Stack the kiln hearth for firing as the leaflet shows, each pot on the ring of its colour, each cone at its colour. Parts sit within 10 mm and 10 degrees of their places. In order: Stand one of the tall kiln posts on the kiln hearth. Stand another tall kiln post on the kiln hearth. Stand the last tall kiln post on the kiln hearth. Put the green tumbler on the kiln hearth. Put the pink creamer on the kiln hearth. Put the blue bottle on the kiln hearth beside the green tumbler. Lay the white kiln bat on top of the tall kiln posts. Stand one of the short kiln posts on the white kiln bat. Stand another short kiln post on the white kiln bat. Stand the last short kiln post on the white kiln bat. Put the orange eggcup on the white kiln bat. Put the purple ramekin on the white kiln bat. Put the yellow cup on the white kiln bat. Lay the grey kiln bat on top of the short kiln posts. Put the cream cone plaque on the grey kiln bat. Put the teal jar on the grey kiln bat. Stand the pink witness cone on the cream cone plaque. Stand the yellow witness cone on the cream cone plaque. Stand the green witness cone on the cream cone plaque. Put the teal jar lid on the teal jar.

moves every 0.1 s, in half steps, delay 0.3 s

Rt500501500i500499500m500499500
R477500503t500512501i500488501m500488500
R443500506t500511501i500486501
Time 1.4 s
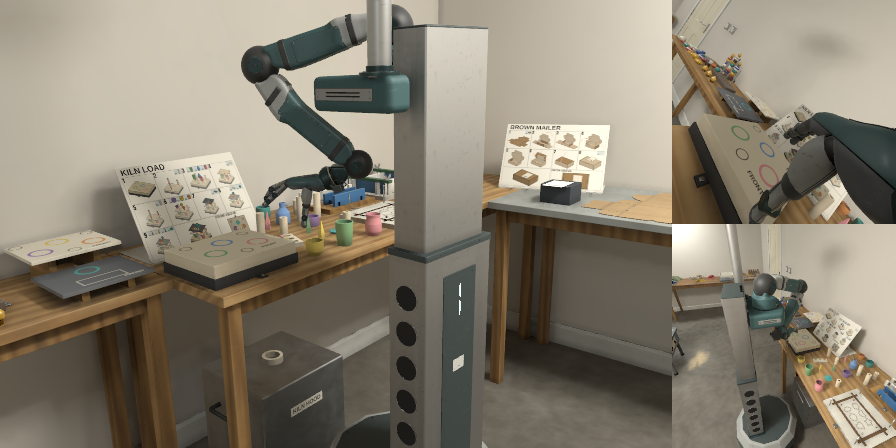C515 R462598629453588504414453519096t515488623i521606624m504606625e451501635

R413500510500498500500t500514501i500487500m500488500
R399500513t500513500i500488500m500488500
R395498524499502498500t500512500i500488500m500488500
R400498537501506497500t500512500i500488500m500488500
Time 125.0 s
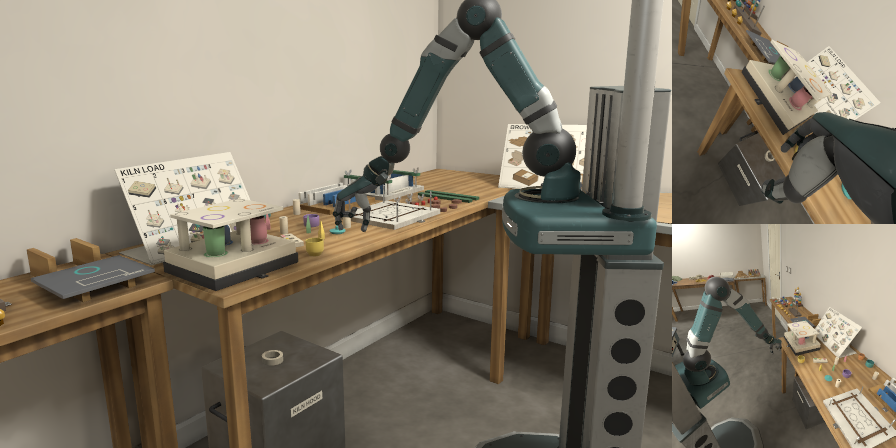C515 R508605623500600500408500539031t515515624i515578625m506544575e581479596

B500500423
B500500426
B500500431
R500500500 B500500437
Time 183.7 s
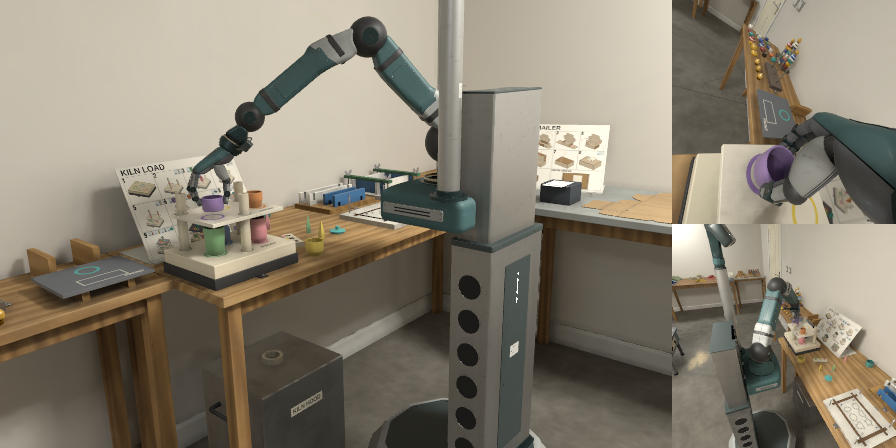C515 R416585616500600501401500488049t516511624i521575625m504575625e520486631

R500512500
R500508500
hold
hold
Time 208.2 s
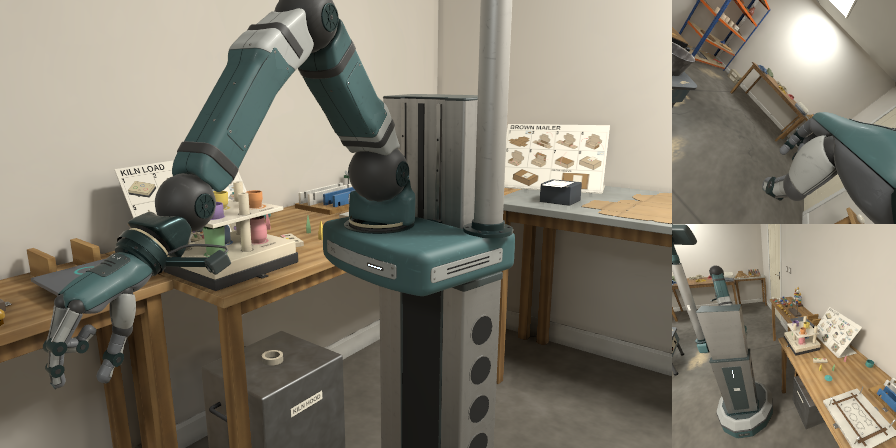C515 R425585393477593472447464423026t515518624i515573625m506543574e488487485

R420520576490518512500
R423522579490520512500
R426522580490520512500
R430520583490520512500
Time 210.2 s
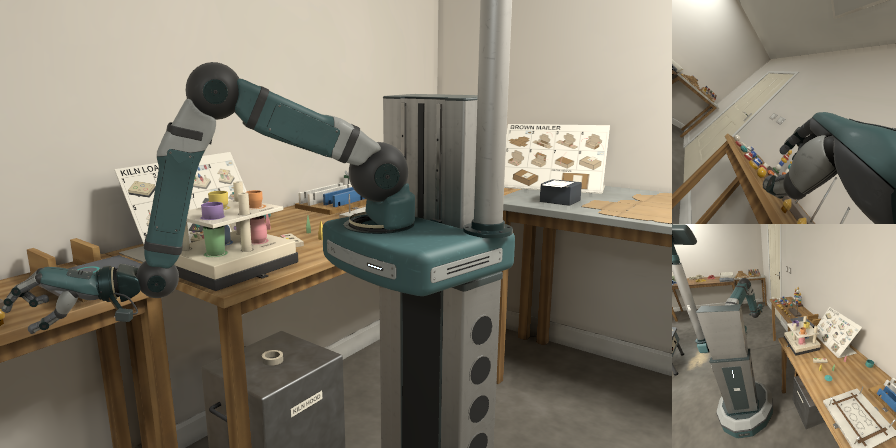C515 R358607487423561483440421486024t515520625i515574626m506543574e445514511

R487520607498520514500
R491522607500520513500
R496522607500518513500
R500520607500518513500
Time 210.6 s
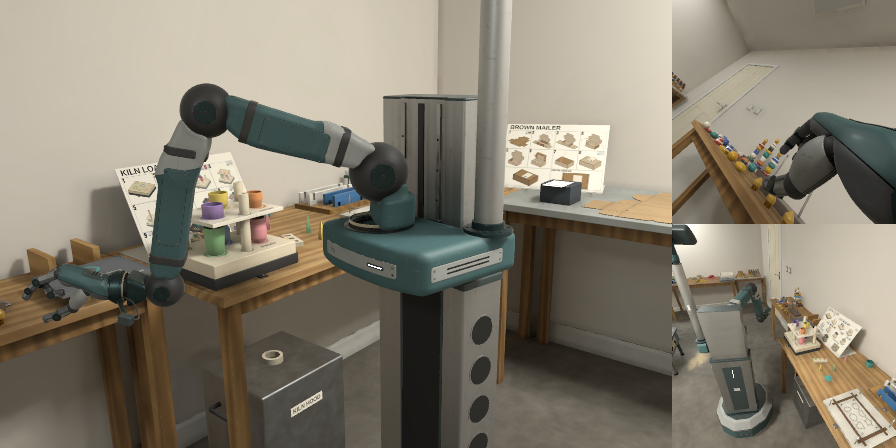C515 R354611510415552493448415495024t515520625i515574626m506543574e439523521

R505522607501518515500
R508522606501518515500
R511520606503518514500
R514520607503520514500
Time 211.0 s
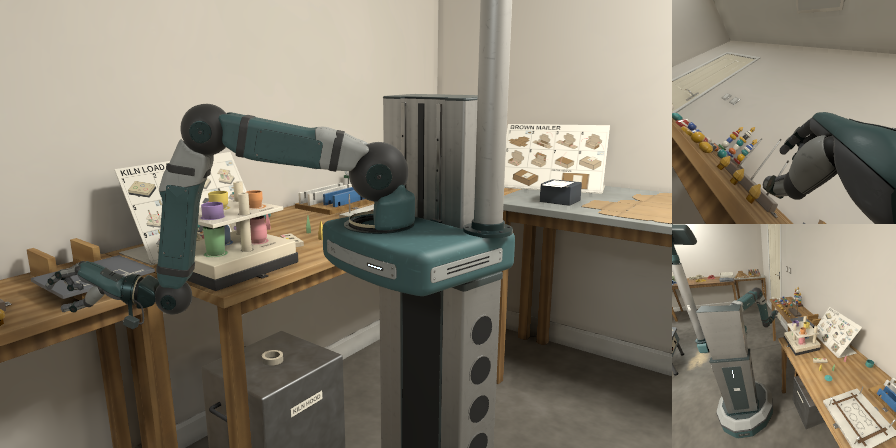C515 R353615534410544506457410502024t515520625i515574626m506543574e436533533

R518522607503518514500
R522522605502518513500
R525520602504518512500
R526518592504518512500
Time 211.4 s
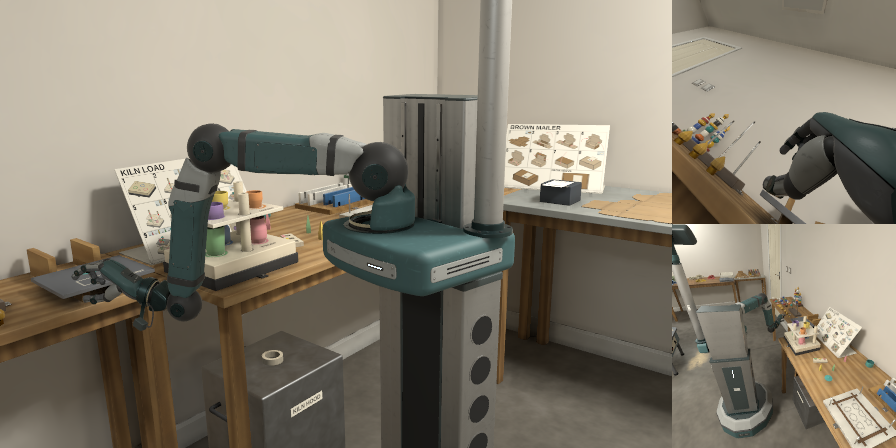C515 R355620557408533519468406506024t515520625i515574626m506543574e436543544

R523514571503514510500
R515510548503510505500
R508504525502504504500
hold
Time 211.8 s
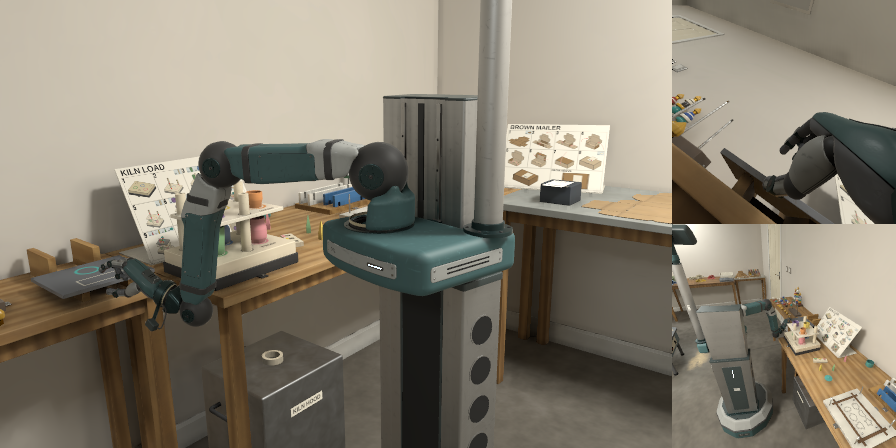C515 R360624579408524532478403508024t515520625i515574626m506543574e438553556

hold
hold
hold
R487500518500502500500
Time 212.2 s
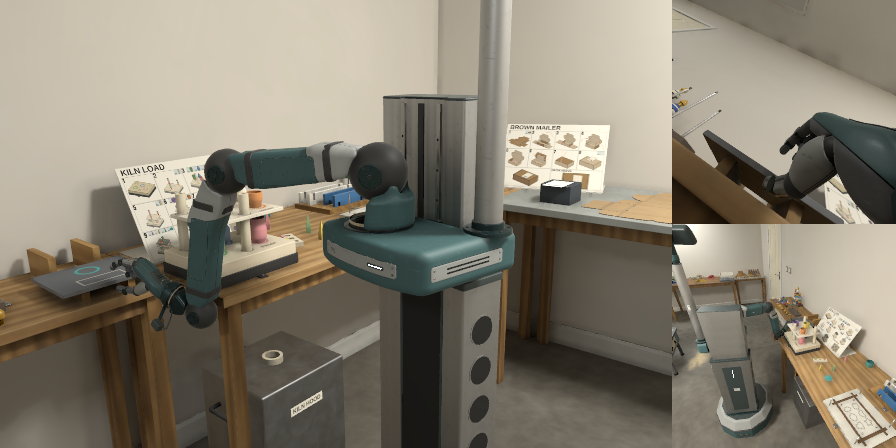C515 R362625586409520536481402508024t515520625i515574626m506543574e439557559

R472502534500504500500
R467502537500504500500
R469502536500504500500
R475504531
R480504526499502498500
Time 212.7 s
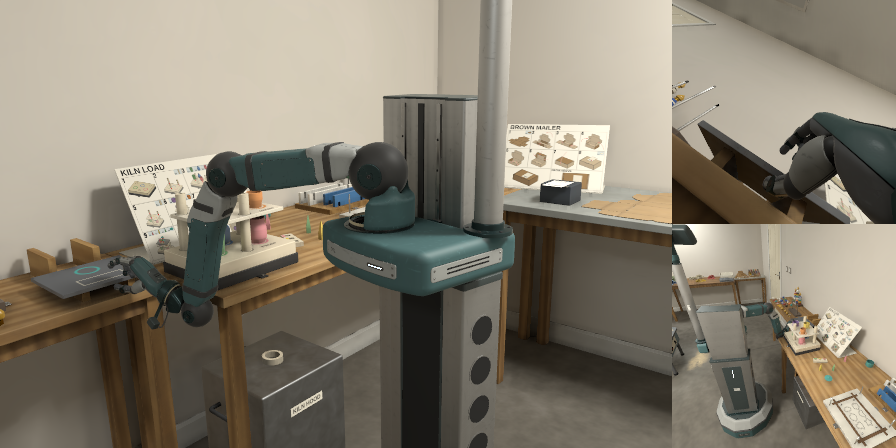C515 R358625591410520538481402508024t515520625i515574626m506543574e440559560

R482504522499502498500
R487502518500502500500
R492500511
hold
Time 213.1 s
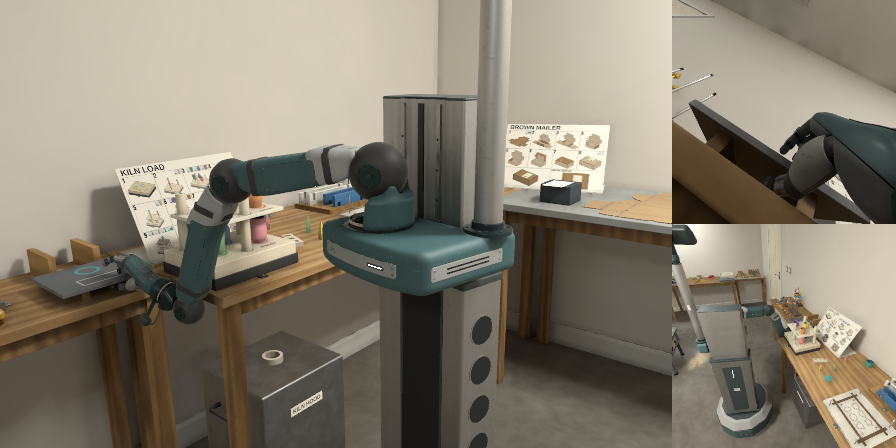C515 R352626597410521539481402509024t515520625i515574626m506543574e441563562

hold
hold
hold
hold
R499500498
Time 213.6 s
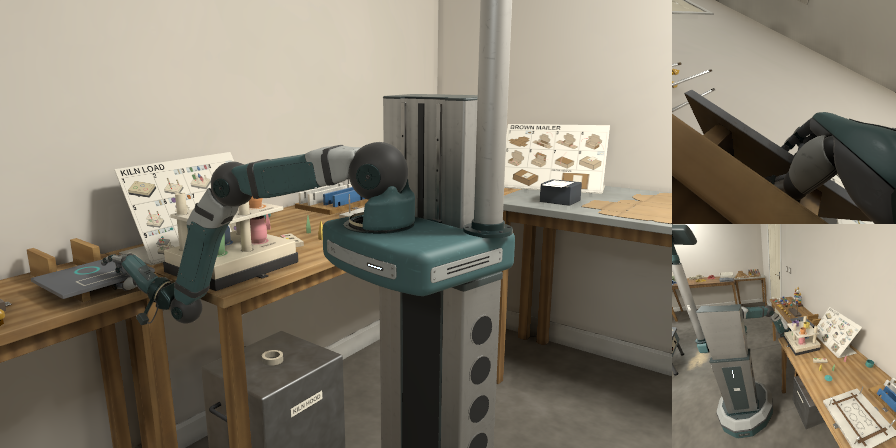C515 R351626599411521540481402509024t515520625i515574626m506543574e441564562

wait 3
Rt500505500i500494500
hold
Rt500505500i500494500
Rt500505500i500494500
Rt500505500i500494500
Rt500505500i500493500
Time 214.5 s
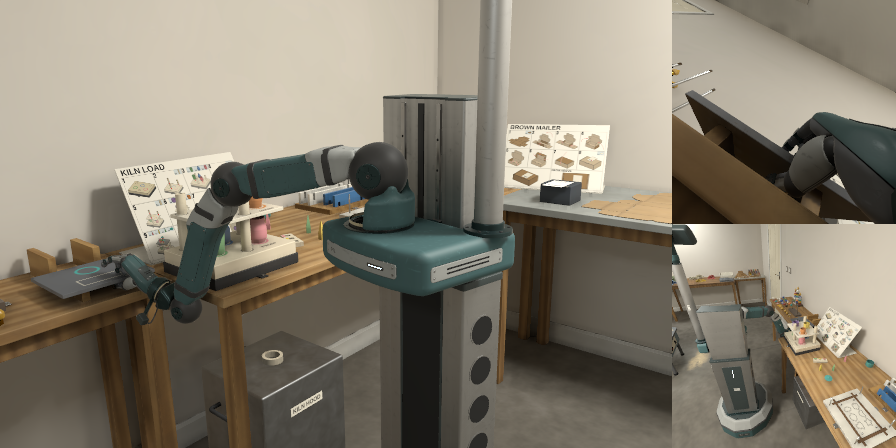C515 R351626599411521540481402509018t515523625i515569626m506543574e441564562

Rt499500500i500493500
Ri501493500
Rt500499499i501493499
Ri501493499
